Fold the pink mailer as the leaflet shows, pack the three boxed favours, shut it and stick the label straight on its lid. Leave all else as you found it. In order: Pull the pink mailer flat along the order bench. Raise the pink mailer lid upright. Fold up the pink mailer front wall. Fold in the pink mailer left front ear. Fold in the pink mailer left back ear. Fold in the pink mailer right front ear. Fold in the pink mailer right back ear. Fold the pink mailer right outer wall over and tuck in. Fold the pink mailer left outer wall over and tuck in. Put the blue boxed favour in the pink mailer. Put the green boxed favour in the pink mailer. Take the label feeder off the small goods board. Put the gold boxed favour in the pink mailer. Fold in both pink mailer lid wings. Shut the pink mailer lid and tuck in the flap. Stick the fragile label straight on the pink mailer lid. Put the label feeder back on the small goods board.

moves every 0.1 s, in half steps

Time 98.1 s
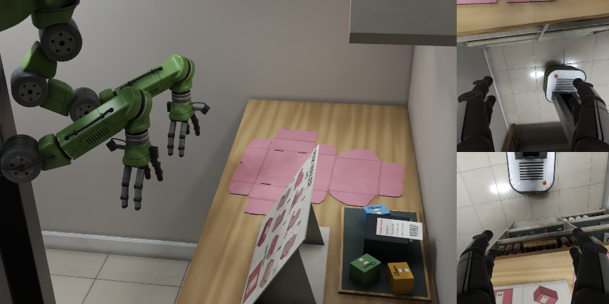C529 R438728616500600500530500595126t518426647i518574647m482574647r482426647e368691597 L459742712500600500470500405126t518574647i518426647m482426647r482574647e388699688

R497498500 L497498500
B500502500
B500508502
B501518504
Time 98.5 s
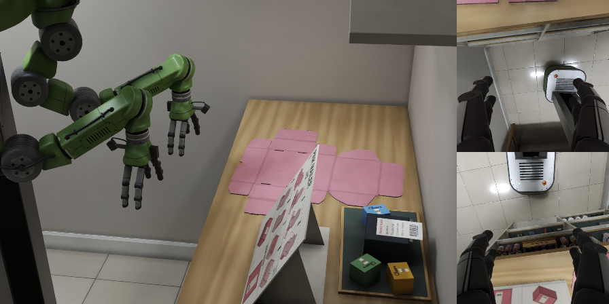C529 R438728617500600500530500595126t518426647i518574647m482574647r482426647e369691598 L459742713500600500470500405126t518574647i518426647m482426647r482574647e389699690

R500500503 B501527506
B502535507
B502542508
B502549510
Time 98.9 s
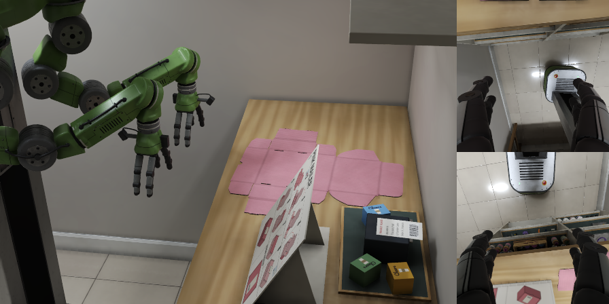C529 R444728632500600500528500596126t518426647i518574647m482574647r482426647e375691611 L463742728500600500472500404126t518574647i518426647m482426647r482574647e393699703

B502554511
B502558512
B502560512
L499500501 B502562512
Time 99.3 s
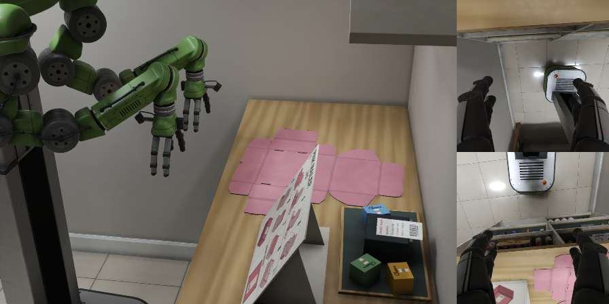C529 R453728661500600500525500597126t518426647i518574647m482574647r482426647e383691634 L468742758500600500475500403126t518574647i518426647m482426647r482574647e398699727

B502563513
B502562513
B502559512
B502555511
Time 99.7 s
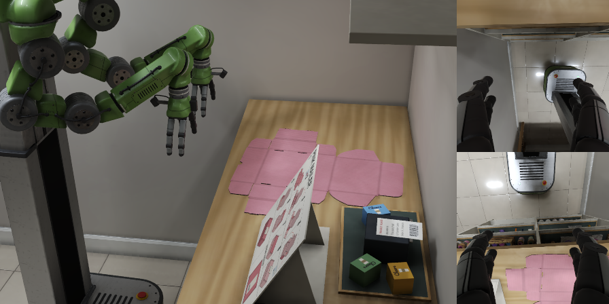C529 R461728690500600500521500598126t518426647i518574647m482574647r482426647e392691660 L473743787500600500479500402126t518574647i518426647m482426647r482574647e404699754

B502550510
B502544509
B502538508
B501530506
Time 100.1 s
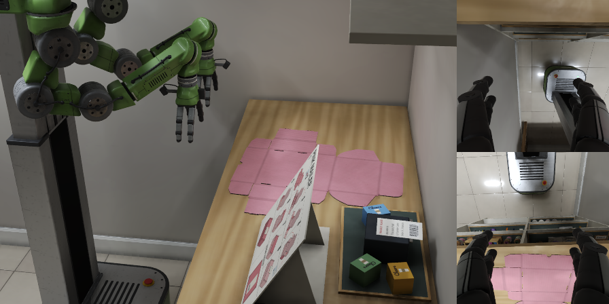C529 R466728709500600500519500598126t518426647i518574647m482574647r482426647e398691679 L475742807500600500481500402126t518574647i518426647m482426647r482574647e407699773

B501521504
B501512502
hold
hold
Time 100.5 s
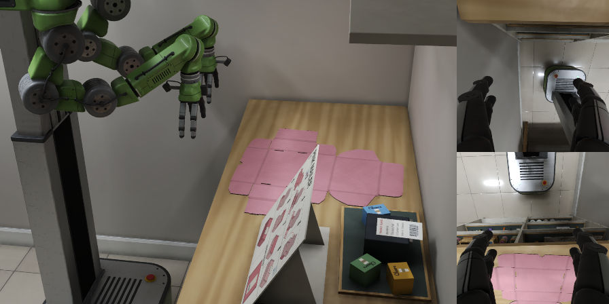C529 R467728714500600500518500598126t518426647i518574647m482574647r482426647e400691685 L476742812500600500482500402126t518574647i518426647m482426647r482574647e408699779

hold
hold
hold
hold
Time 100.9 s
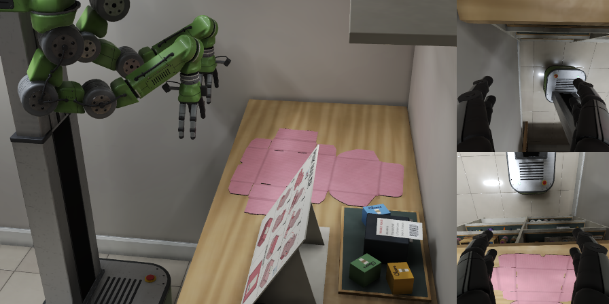C529 R467728713500600500518500598126t518426647i518574647m482574647r482426647e400691685 L476742811500600500482500402126t518574647i518426647m482426647r482574647e408699779

hold
hold
hold
hold
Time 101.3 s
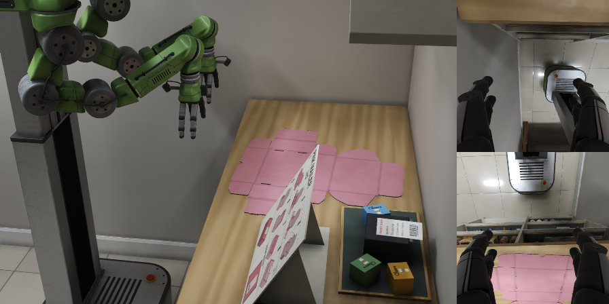C529 R467728714500600500518500598126t518426647i518574647m482574647r482426647e400691686 L476742811500600500482500402126t518574647i518426647m482426647r482574647e408699779

hold
hold
hold
hold
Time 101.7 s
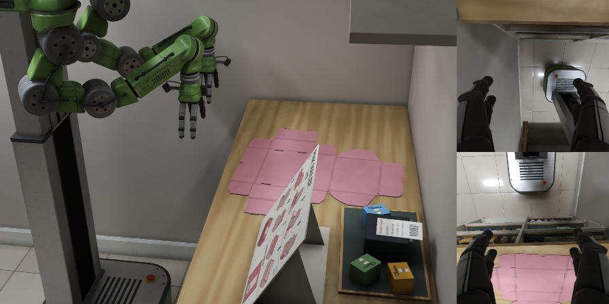C529 R467728714500600500518500598126t518426647i518574647m482574647r482426647e400691685 L476742811500600500482500402126t518574647i518426647m482426647r482574647e408699779

hold
hold
R502502493499498499500
R506504486494496497500
R513508479489494494500
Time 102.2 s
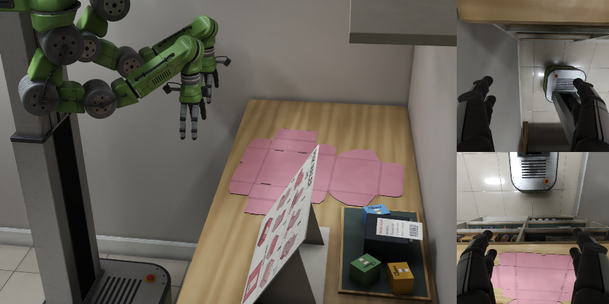C529 R468728712501600497516502599126t518426647i518574647m482574647r482426647e400691685 L476742811500600500482500402126t518574647i518426647m482426647r482574647e408699779

R518510472485494492500
R524512464483490491500
R531512457479488489500e503504500
R537512452474484486500e501504501
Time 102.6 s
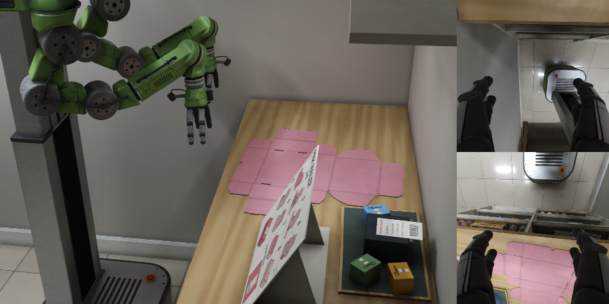C529 R474731704508598484509515598126t518426647i518574647m482574647r482426647e401692686 L476742811500600500482500402126t518574647i518426647m482426647r482574647e408699779

R540512446469482485500e501506501
R546510441467478485500e501508501
R554504438464476485500e504506502
R560500438459474483500e504508502
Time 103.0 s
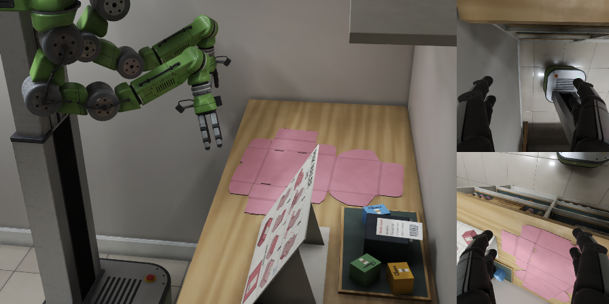C529 R486733691522590463497538592126t518426647i518574647m482574647r482426647e402693686 L476742811500600500482500402126t518574647i518426647m482426647r482574647e408699779

R565494441455470482500e504510502
R570488446452466482500e504512502
R575480451451462483500e504512502
R578476460448458483500e504514502
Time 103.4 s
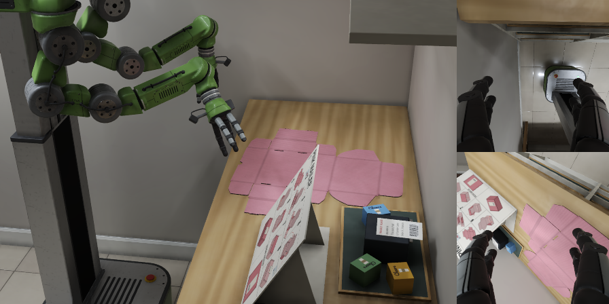C529 R502729680543571444482567572126t518426647i518574647m482574647r482426647e403695686 L476742811500600500482500402126t518574647i518426647m482426647r482574647e408699779

R580472471445454483500e503516500
R584468487444452484500
R583468504442448486500
R583470524441444487500e504512502
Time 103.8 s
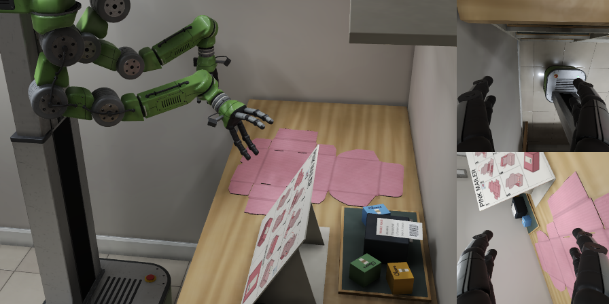C529 R520723678569542441471591531126t518426647i518574647m482574647r482426647e405699687 L476742811500600500482500402126t518574647i518426647m482426647r482574647e408699779

R578478542441442490500
R573484560442438491500
R564496580441436493500
R555508596441432495500
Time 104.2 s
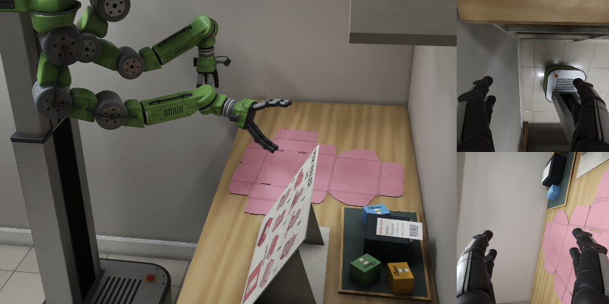C529 R534719690589519459473595485126t518426647i518574647m482574647r482426647e406701687 L476742811500600500482500402126t518574647i518426647m482426647r482574647e408699779

R540524610441430498500e506510500
R525538620442428500500
R509552626441426501500
R496560630439424502500
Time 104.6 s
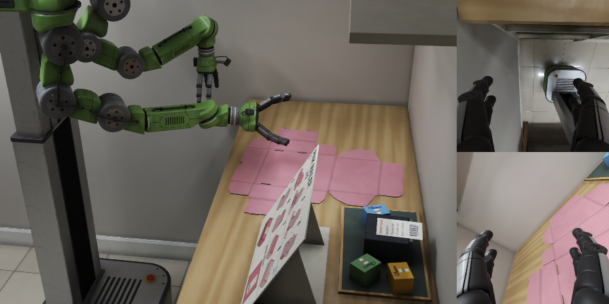C529 R541728719599511507496574433126t518426647i518574647m482574647r482426647e408703688 L476742811500600500482500402126t518574647i518426647m482426647r482574647e408699779

R485564627435424501500
R476562621429422495500
R471558609422422491500
R469552595417420485500
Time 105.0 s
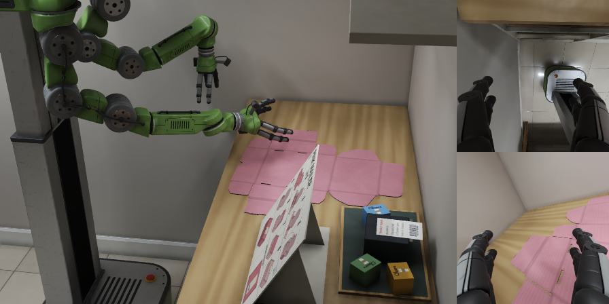C529 R537739741587520544535538414126t518426647i518574647m482574647r482426647e413704689 L476742811500600500482500402126t518574647i518426647m482426647r482574647e408699779

R471546577412420479500
R474542554410420475500
R479538530409418470500
R483534505410418469500
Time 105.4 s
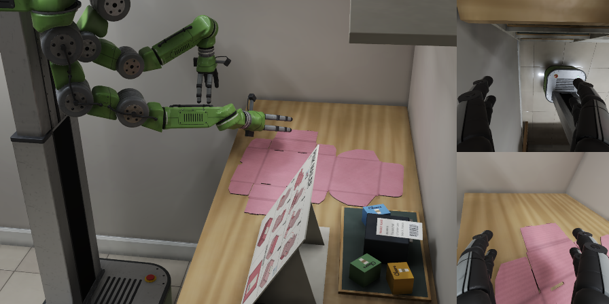C529 R531751755557547567582471451126t518426647i518574647m482574647r482426647e423701691 L476742811500600500482500402126t518574647i518426647m482426647r482574647e408699779

R488530481413420469500
R491526459417422473500
R491530440420426479500
R488540423424428484500r500494498
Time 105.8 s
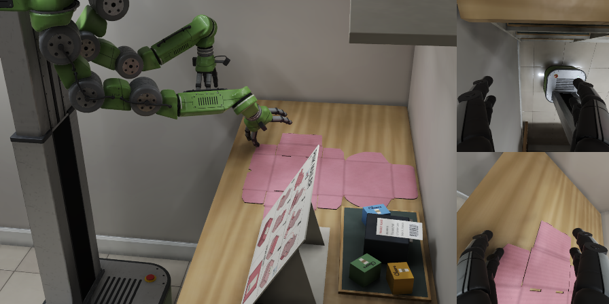C529 R529753748534575557582446521126t518426647i518574647m482574647r482440651e434693692 L475742812500600500482500402126t518574647i518426647m482426647r482574647e408699779

R493538411428432488500r500486496
R502532391432434489500r500479494
R515524379438436490500r500482494
R509508396448442497500r500483493
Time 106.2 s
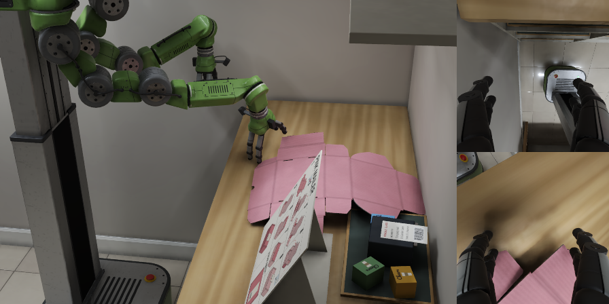C529 R528756731519592533562462568126t518426647i518574647m482574647r482428648e442686692 L475742812500600500482500402126t518574647i518426647m482426647r482574647e408699779

R504492411455450499500r500488494
R501476425460456502500r500492496e521480499
R495472436465464503500r500496498
R493474446472472505500r500499499
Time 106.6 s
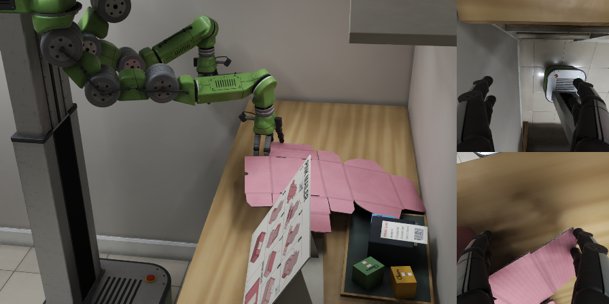C529 R528754713510599510538487592126t518426647i518575646m482575646r482419643e446682691 L476742811500600500482500402126t518574647i518426647m482426647r482574647e408699779

R499476452479478504500r500501500
R503486459484482504500r500501500
R505492470490488504500r500500501
R503496483r500500501
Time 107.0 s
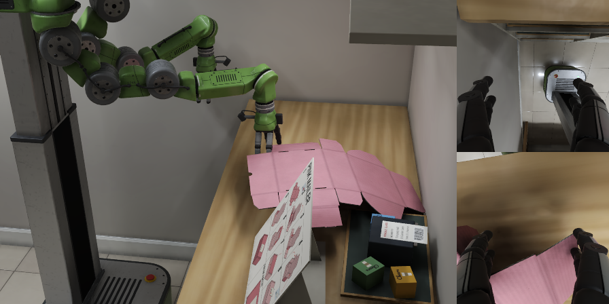C529 R528750706507600498527500596126t518426647i518574646m482575646r482424646e448680691 L476742811500600500482500402126t518574647i518426647m482426647r482574647e408699779

R503498492499496501500
Rm500498501r500499499
Rr500499499
Rm500497501r500499499
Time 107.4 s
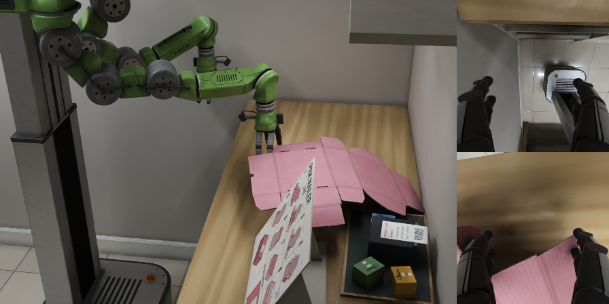C529 R528750705507600497526501597126t518426647i518574646m482575646r482426647e448679691 L476742811500600500482500402126t518574647i518426647m482426647r482574647e408699779

hold
hold
hold
R500528500 L533496474486500491500t500494500i500506500m500506500r500494500
R500552500m500497501 L568492450471500484500t500489500i500511500m500511500r500489500
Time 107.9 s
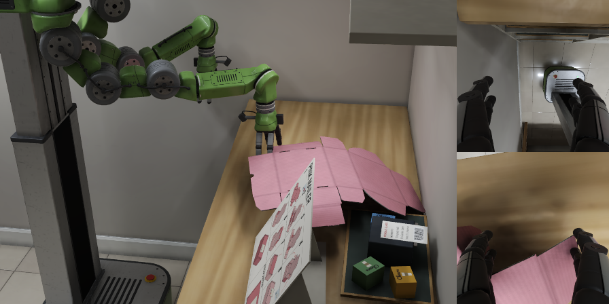C529 R528752705507600497526501597126t518426647i518574646m482574646r482426647e448680691 L478742809502600497482497402126t518572647i518428647m482428647r482572647e409699780

R500546500 L585490439465500481500t500489500i500512500m500512500r500488500
L587490438465498481500t500491500i500511500m500511500r500489500
L587490438464498479500t500494500i500511500m500511500r500489500
L585490436462498478500t500495500i500511500m500511500r500489500
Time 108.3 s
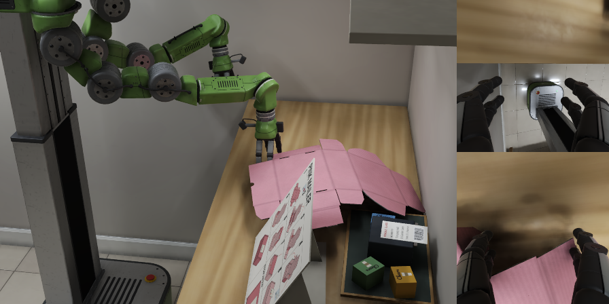C529 R528757705507600497526501597126t518426647i518574646m482573647r482425646e449682691 L496740797515595472481475405100t518559647i518443647m482443647r482557647e418697783

Rm500499501 L584490437464500476500t500495500i500511500m500511500r500489500
L585490439465500478500t500493500i500511500m500511500r500489500
L587490438464498479500t500492500i500511500m500511500r500489500
Rr500499500 L588492436462498478500t500491500i500512500m500512500r500488500
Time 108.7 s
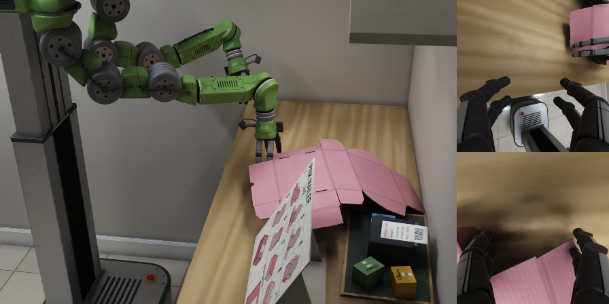C529 R528757705507600497526501597126t518426647i518574646m482574647r482425646e449682691 L512739785526584452477458412082t518553647i518455647m482455647r482545647e426698786

Rr500499500 L585494436464498476500t500491500i500511500m500511500r500489500
Rr500501500 L584492437465498478500t500491500i500505500m500505500r500495500
Rm500499500r500501500 L585492436464498479500t500492500i500504500m500504500r500496500
L587492438464498479500t500490500
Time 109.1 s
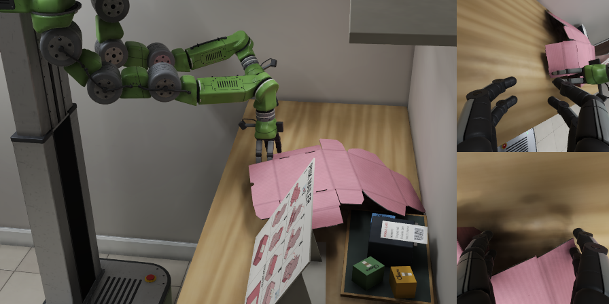C529 R528757705507600497526501597126t518426647i518574646m482574647r482426647e449682691 L533737770538562431469438428059t518540647i518465647m482465647r482535647e436699788

L587494438464498476500t500493498i500514497m500514497r500486497
L585494436465498478500t500498500i500501500m500501500r500499500
L580500439467496479500t500499500
L569508448471496484500
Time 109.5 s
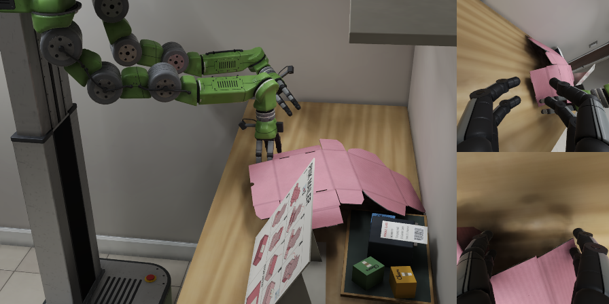C529 R528757705507600497526501597126t518426647i518574646m482574647r482426646e448682691 L551735757546537419459428444049t518534647i518470646m482470646r482530646e449699788

L541528467482498490500
Rm500500501 L515540486t500499500
L499534496
Rm500499500
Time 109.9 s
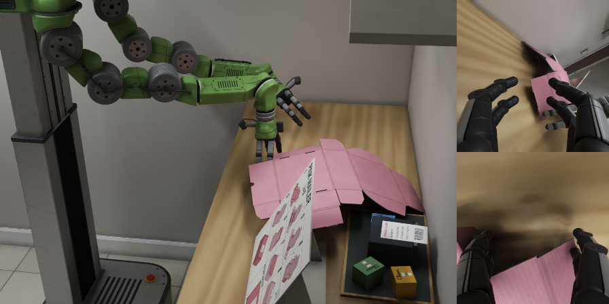C529 R528758705507600497526501597126t518426647i518574646m482575647r482426646e448682691 L557742753548528417456425450050t518533647i518467647m482467647r482533647e456698788

hold
hold
hold
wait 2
L499498496
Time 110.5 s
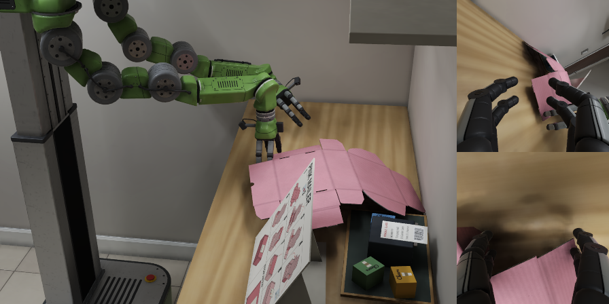C529 R528758705507600497526501597126t518426647i518574646m482574646r482426646e448682691 L557742753548528417457425450049t518533647i518467647m482467647r482533647e455699788

hold
L497496497
hold
Rm500498501
Rr500499501
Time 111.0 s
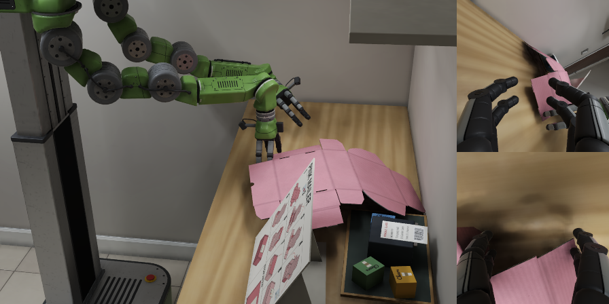C529 R528758705507600497526501597126t518426647i518574646m482574646r482426646e448682691 L557741753548528417457425450049t518533647i518467647m482467647r482533647e455699788

R491500503
R483498505
R476498506
R476496506
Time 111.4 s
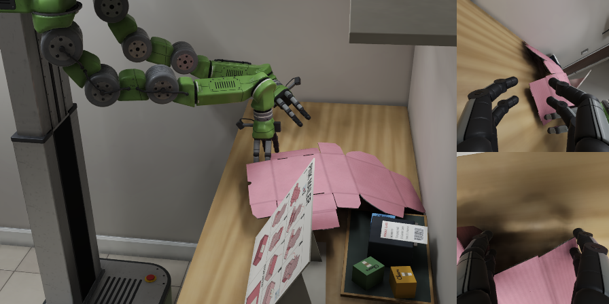C529 R525757706507600497525501597126t518426647i518574646m482574647r482426648e446683691 L557742753548528417457425450049t518533647i518467647m482467647r482533647e455699788

R476496506r500500499
R476494509
R473486512r500499498
R471478513m500501500
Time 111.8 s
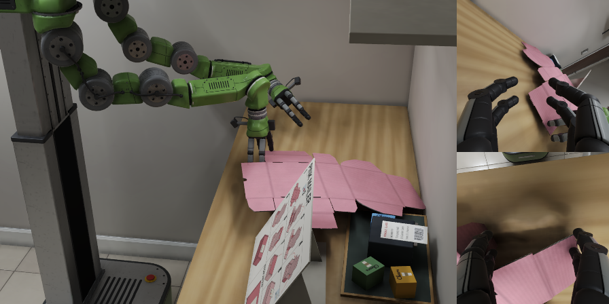C529 R521756707507600498525500597126t518426647i518574646m482573647r482427647e441685691 L557742753548528417457425450049t518533647i518467647m482467647r482533647e455699788

R468472513
R467468512r500499500
R469458510
R471448508
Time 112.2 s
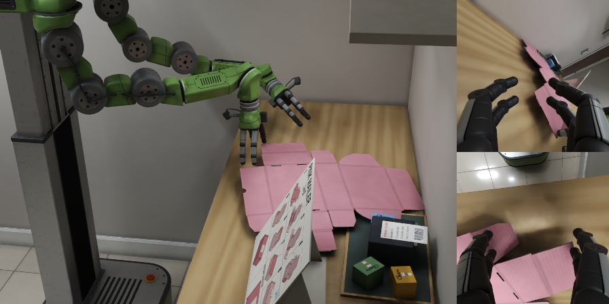C529 R515750710507600498525500597126t518426647i518574646m482574647r482426646e435685692 L557742753548528417457425450049t518533647i518467647m482467647r482533647e455699788

R473436506
R476428504e489478500
R480432502e494478500
R482446501
